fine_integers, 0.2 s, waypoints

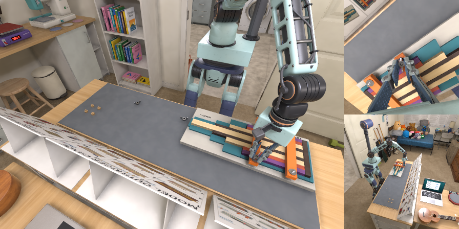R 540 281 96, 0 0 -100, -35 -94 0, 15. Base. Camera 949 151 610, -64 -31 -71, -42 91 -1
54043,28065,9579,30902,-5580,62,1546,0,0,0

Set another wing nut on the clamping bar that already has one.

54038,28075,9600,30903,-5586,56,3046,-5,5,1
